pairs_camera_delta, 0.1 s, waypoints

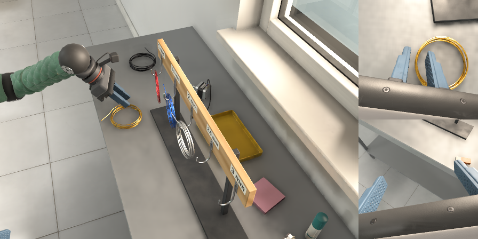R -253 215 537, 47 -2 88, 87 21 -45, 110. L -175 -64 1067, 61 53 59, 5 72 -70, 25. Base. Camera 755, 0 -70 -72

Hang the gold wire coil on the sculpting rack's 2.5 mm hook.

R: position x=-1 y=-1 z=+0 rotation rx=+0.1 ry=+0.1 rz=-0.1 | L: position x=+1 y=+16 z=+16 rotation rx=+0.6 ry=+0.8 rz=+0.3 | base forward=-1 left=+0 turn_left=+0.0
